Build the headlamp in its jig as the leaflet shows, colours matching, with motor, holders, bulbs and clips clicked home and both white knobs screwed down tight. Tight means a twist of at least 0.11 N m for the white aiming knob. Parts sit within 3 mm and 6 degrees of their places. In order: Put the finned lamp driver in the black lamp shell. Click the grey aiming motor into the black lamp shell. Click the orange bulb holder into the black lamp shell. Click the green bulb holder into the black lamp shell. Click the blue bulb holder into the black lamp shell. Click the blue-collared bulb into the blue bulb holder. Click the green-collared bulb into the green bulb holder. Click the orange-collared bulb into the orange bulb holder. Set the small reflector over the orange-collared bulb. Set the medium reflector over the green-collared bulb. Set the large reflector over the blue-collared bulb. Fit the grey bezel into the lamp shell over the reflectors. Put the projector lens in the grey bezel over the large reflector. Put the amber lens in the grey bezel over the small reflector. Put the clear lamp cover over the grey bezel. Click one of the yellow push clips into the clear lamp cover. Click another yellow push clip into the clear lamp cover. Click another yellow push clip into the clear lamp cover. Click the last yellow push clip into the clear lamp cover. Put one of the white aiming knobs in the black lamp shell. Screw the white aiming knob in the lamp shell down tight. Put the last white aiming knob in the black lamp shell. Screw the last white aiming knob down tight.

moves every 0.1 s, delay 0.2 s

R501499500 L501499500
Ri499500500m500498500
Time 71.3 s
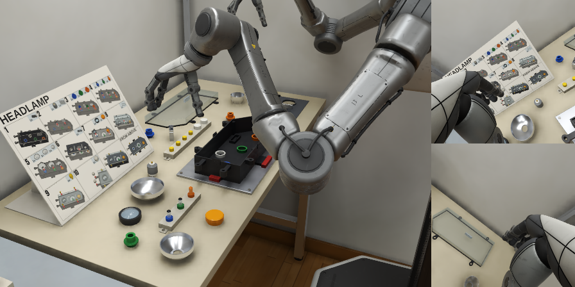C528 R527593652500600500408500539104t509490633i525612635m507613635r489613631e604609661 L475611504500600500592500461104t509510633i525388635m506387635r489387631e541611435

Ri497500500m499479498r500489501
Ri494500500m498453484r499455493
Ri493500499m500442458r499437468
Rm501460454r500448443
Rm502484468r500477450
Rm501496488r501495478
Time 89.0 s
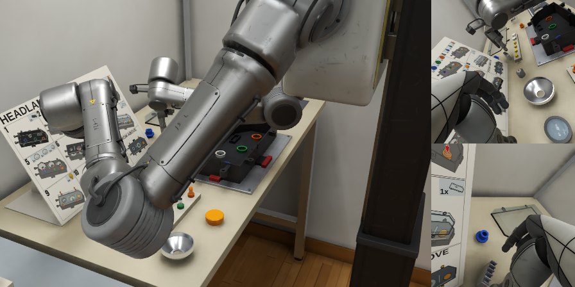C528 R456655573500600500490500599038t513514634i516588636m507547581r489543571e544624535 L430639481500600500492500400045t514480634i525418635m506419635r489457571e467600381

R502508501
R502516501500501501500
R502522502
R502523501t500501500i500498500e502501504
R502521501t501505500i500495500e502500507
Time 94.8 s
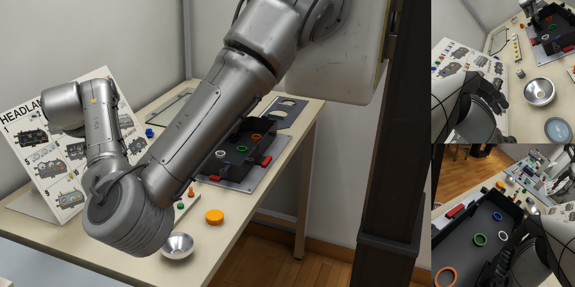C528 R513656577500600500457500410024t514523634i517577635m507548568r489547560e601571613 L430639482500600500492500400045t514480634i525419635m506419635r489457571e467600381

Rt503526493
Rt503526493
R501500499501500501500t503526493
R503503499505501505500t503526493
R505506498510501510500t503526493
R506508497512502513500t503526493
R506508496512502513500t503526493
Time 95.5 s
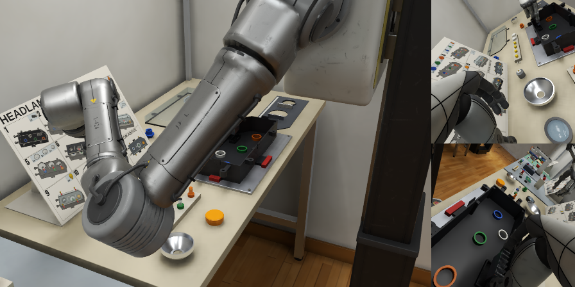C528 R514658577494600507456503410024t514523634i517577635m507548568r489547560e604572612 L430639482500600500492500400045t514480634i525419635m506419635r489457571e467600381

R504508497510501510500t503526493
R503508498506500506500t503526493
R502506498503500503500t503526493
R502504498t504526493
R502501498t504526493
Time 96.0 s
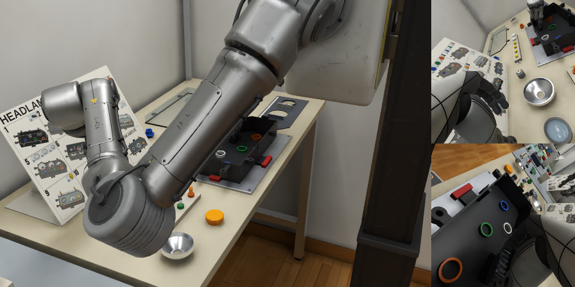C528 R515662577480596520454509412024t514523634i517577635m507548568r489547560e613577606 L430639482500600500492500400045t514480634i525419635m506419635r489457571e467600381

R504500498
R503499497
R501499497499500500500
R500499497499500499500
R499499497498500498500
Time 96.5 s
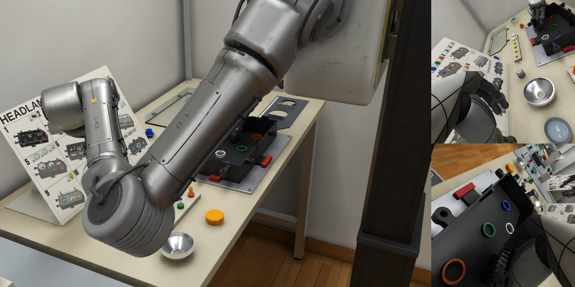C528 R516662576479596520454508412024t514523634i517577635m507548568r489547560e614577606 L430639482500600500492500400045t514480634i525419635m506419635r489457571e467600381

R499500498496500497500
R499500500494500496500
R498500501493500495500
R498500502492499494500
R498500502492499493500
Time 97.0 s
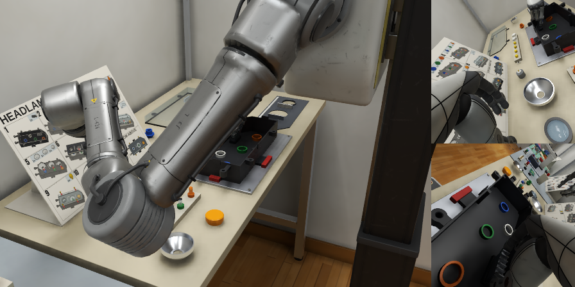C528 R515663576485598513454504411024t514522634i517576635m507548568r489547560e609575608 L430639482500600500492500400045t514480634i525419635m506419635r489457571e467600381

R497500502493500492500
R496500503494500492500
R496500503495500492500
R498500501497500494500
R500499500
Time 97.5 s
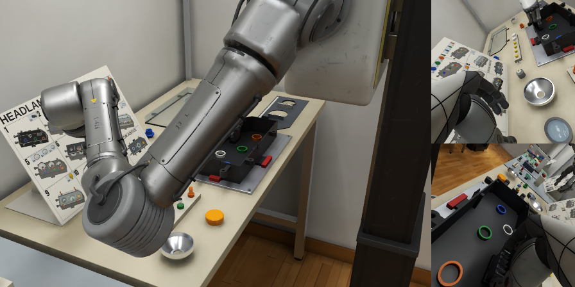C528 R514663577496600502455500411024t514522634i517576635m507548568r489547560e603574611 L430639482500600500492500400045t514480634i525419635m506419635r489457571e467600381

hold
hold
hold
hold
R500501499
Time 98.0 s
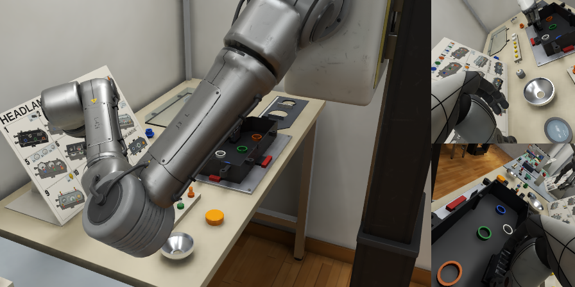C528 R514663577500600500454500411024t514523634i517576635m507548568r489547560e600574612 L430639482500600500492500400045t514480634i525419635m506419635r489457571e467600381

R501503499t503520495i501481495
R501502499t501507499i500493499
Rt500499500i501500500
Ri501501500
hold
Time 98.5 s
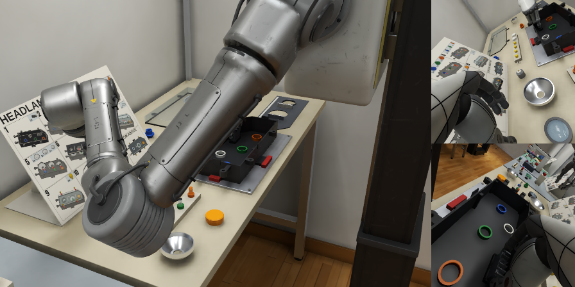C528 R514664577500600500454500411026t514521634i517577636m507548568r489547560e599575612 L430639482500600500492500400045t514480634i525418635m506419635r489457571e467600381

Rt500499500i500501500
Rt499497500i500502500
Rt499495500i500506500m500499504r500499503
Rt500497500m500499507r500497506
Rm500498508r500497507
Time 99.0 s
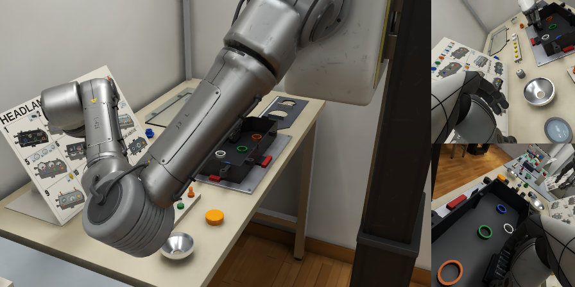C528 R513664577500600500454500411031t513518634i517581636m507548569r489547561e599575612 L430639482500600500492500400045t514480634i525419635m506419635r489457571e467600381

Ri499501500m500500507r500498507
Rm500500505
Rr500500503
hold
R501498499m500500501
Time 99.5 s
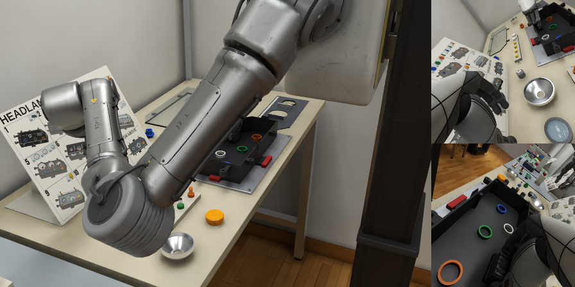C528 R514664577500600500454500411034t513516634i516585636m507547579r489543570e599575612 L430639482500600500492500400045t514480634i525419635m506419635r489457571e467600381

R501492499r500500501
R500484499
R500476499
R501472499
R501474499
R500481499
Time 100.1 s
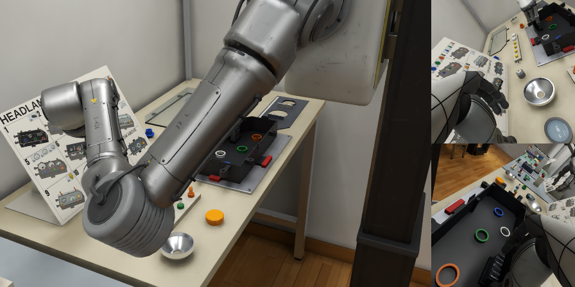C528 R513657577500600500454500411034t513516634i516585636m507547580r489543571e601569614 L430639482500600500492500400045t514480634i525419635m506419635r489457571e467600381

R500489499
hold
hold
hold
Ri500501500m500500501
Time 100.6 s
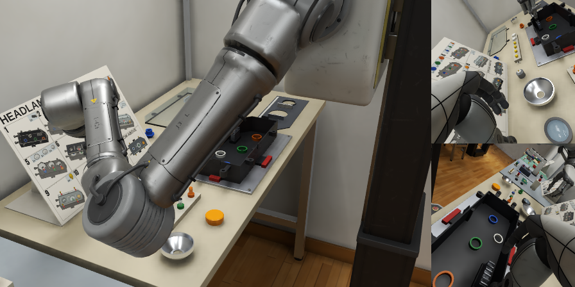C528 R513650577500600500454500411034t513516634i516585636m507547580r489543571e601566615 L430639482500600500492500400045t514480634i525419635m506419635r489457571e467600381

Rt499494501i502508501m499501512
Rt497485501i505517501m498515536
Rt496478499i508523499m499539549
Rt497480498i506515499m501561539
Ri505510498m502543518
Rm501527502
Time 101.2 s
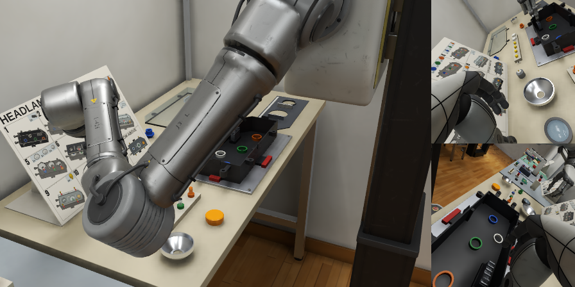C528 R513650577500600500454500411075t510498634i522606636m505572627r489543571e601566615 L430639482500600500492500400045t514480634i525419635m506419635r489457571e467600381

Rm500511500
Ri500501500m500507499
hold
R501496503500499500500t501506501i500493501m500495500 L502500502500501500500
R500491509500496500500t501509501i500489501m500492500 L505502509500503500500
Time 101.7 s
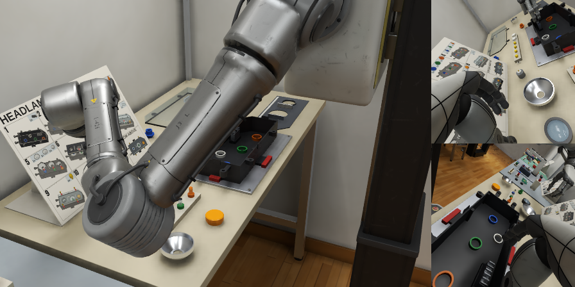C528 R513650577500600500454500411104t509490633i526613635m507612635r489543571e601566615 L430639482500600500492500400045t514480634i525418635m506419635r489457571e467600381

R500487520500493500500t502511500i500488500m500489500 L510505518500507500500
R499485531500490500500t502510500i500490500m500489500 L514508527500510500500
R499489541500488500500t502510500i500490500m500489500 L517509535500512500500
R498497549500486500500t502510500i500490500m500489500 L519511540501514500500
R499507552500485500500t502511500i500490500m500489500 L521512543501515500500
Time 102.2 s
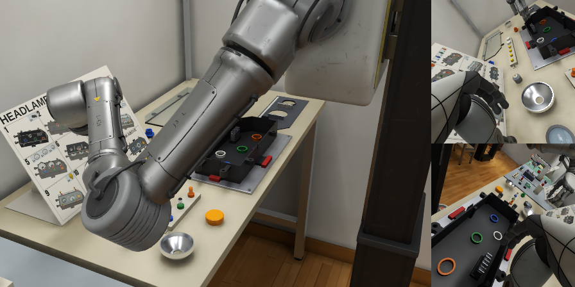C528 R513645587500600500465500406078t511503634i526597636m507599635r489543571e598561617 L434642490500600499481500402045t514480634i525419635m506419635r489457571e464602391

R499515552500484499500t502511500i500490500m500489500 L522512544500516500500
R499519547500485499500t502511500i500489500m500490500 L522511543500516500500e494504546
R498519543501487499500t502510500i500495500 L522512543501516500500
R499515535502489499500t500502500i500495500m500495500 L521511540501514500500
R500509525502492499500t500502500m500496500 L518509536501513501500
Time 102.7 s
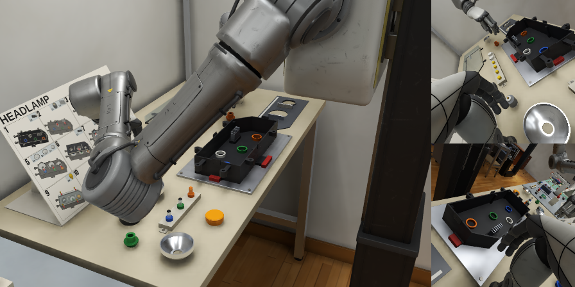C528 R512651613500600498490498400045t514520634i526580636m507582635r489543571e586567617 L445649513501600499455500411045t514480634i525419635m506419635r489457571e460604413

R500503515501495500500m500499500 L515507528501510501500
Rt501510499i499494499m500496499r500500498 L511505520501507500500
R501499500t500501500i500499500m500499500r501500500 L507503511500504500500
Rt500504499i500498499m500497499
Rt499497501i501503500m500501501r500500501
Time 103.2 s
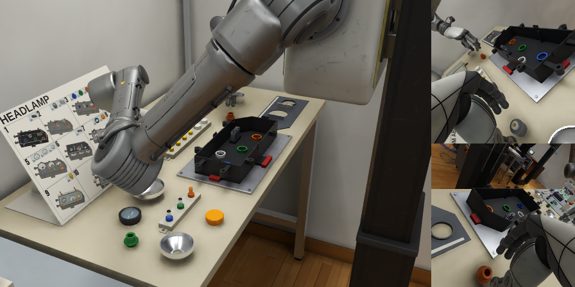C528 R511655623500600499500499400032t515527634i525574635m506576635r489543570e580569617 L452653529500600500439500421045t514480634i525418635m506419635r489457571e459603428

Ri500502500 L500499498501500500500
hold
Rt500499500
L501503499
L501511498
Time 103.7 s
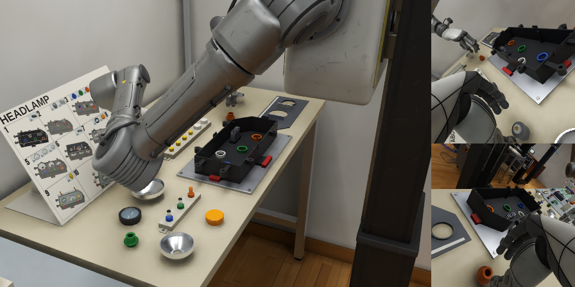C528 R512655623500600499500499400036t514525635i525576635m506577636r489543571e580569617 L452654530500600500438500421045t514480634i525419635m506419635r489457571e459603428

L501518498
L500523498
L500522498t501497500i500503500m500503500
L500518498t501493500i500506500m500507500
L501511498t502490500i500509500m500510500
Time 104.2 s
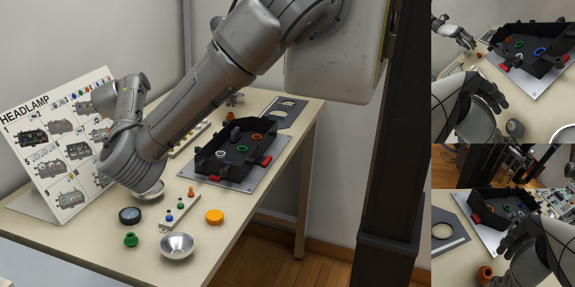C528 R512655623500600499500499400036t514525634i525576635m506577636r489543571e580570617 L452662530500600500438500421045t514480634i525419635m506419635r489457571e461605429

L501504499t502490500i500510500m500511500
Lt501491500i500509500m500505500
Lt500503500i500504500m501500500
Lt500498500i500500499m500503499
Lt501491498i500503499m500506498r500500498
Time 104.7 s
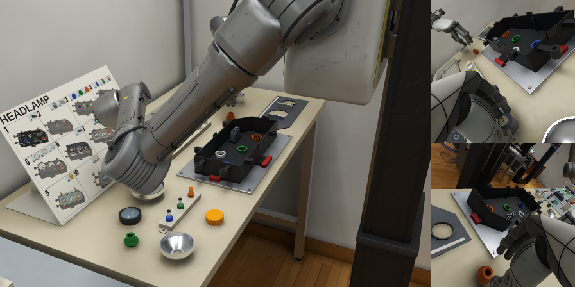C528 R512655623500600499500499400036t514525634i525576635m506577636r489543571e580569617 L452666530500600500438500421024t515470634i525430636m506429636r489457571e462606430

Lt502483495i499505498m500508497r500500497
Lt501483495i499506498m500508497r500500497
Lt501483495i499508498m500510496r500500497
Lt501484495r500500497
Lt501484496r500500497
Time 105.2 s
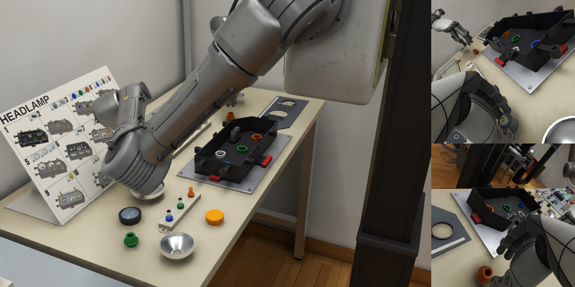C528 R512655623500600499500499400036t514525634i525576635m506577636r489543571e580570617 L452666530500600500438500421022t515469634i525430635m507430635r489457568e462606430

L500499498t501484496r500499497
L499499497t501484496r500499497
Lt501484495m499510497r500499497
Lt501483495
L501499499t501483495r500499498
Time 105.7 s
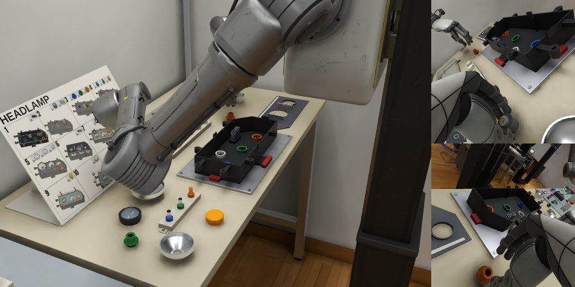C528 R512655623500600499500499400036t514525634i525576635m506577636r489543571e580570617 L452666529500600500438500421022t515469634i526431635m507430635r489456563e462606429

L501498499t501484495
L501492499t501484495r500498499
L502484499t501484495
L506475501t501483495
L512468504t502483495
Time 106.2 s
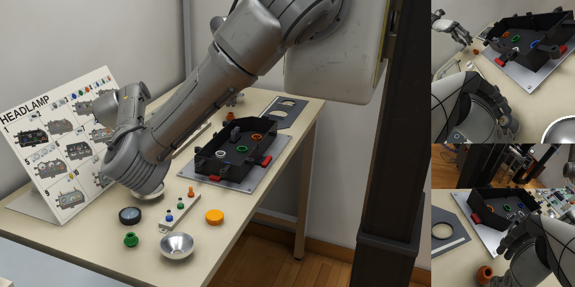C528 R512655623500600499500499400036t514525634i525576635m506577636r489543571e580570617 L452664529500600500438500421022t515469634i526431635m507431636r489454560e461605429

L523465509t502483495
L533466514t502484495
L540471517t502484495
L544476519t502484495
R500499499 L547482519t502484496
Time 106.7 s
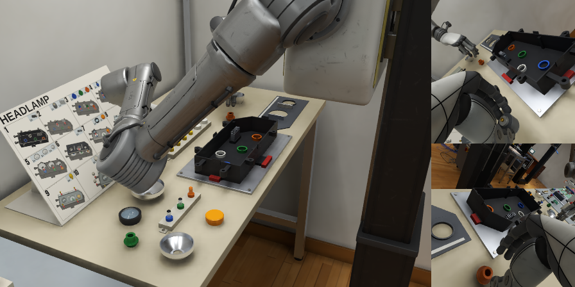C528 R512655623500600499500499400036t514525634i525576635m506577636r489543571e580570617 L463648534500600500438500421022t515469634i526431635m507431636r489453560e461605431

L548487519t502484496
L549492520t502484496e520510525
L548497520t502483495
L545504518t502483495
L539511515t502483495
